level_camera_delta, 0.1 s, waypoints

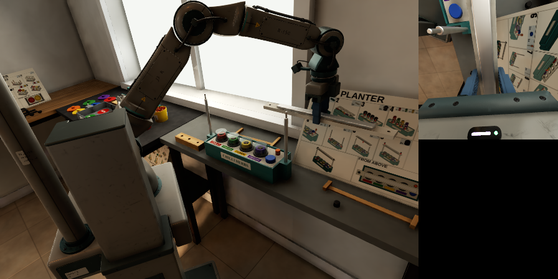R 291 387 725, 1 100 0, 72 -1 69, 35. Base. Camera 624, -7 50 86, 99 14 0

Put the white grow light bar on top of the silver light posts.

R440474546500502500490 B500500500
